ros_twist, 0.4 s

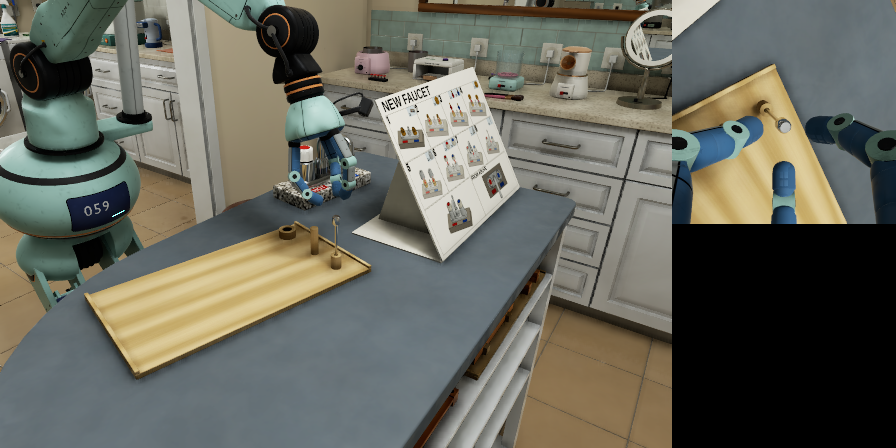R 681 81 981, 37 -4 -93, 37 -91 18, 35, tips 0 -26 147, 22 13 146, -22 13 147. Camera 1140 -494 1292, -55 70 -45, 79 62 0

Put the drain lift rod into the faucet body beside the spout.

twist: {linear: {x: 0.004, y: 0.000, z: -0.006}, angular: {x: -0.01, y: -0.01, z: 0.02}}
gripper: {position: 0.035}
thumb: {thumb_x: 0.000, thumb_y: 0.000, thumb_z: 0.000}
index: {index_x: 0.000, index_y: 0.000, index_z: 0.000}
middle: {middle_x: 0.000, middle_y: 0.000, middle_z: 0.000}
